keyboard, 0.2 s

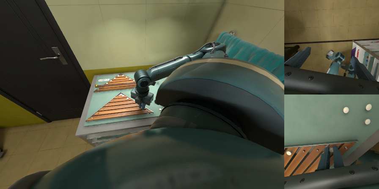R -1 466 322, 0 100 0, 88 1 -48, 11. L -486 266 -245, -1 100 1, 13 -1 99, 110. Base. Head -51 48. Camera 503, 0 74 67, 100 0 0

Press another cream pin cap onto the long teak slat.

R> f7 x11
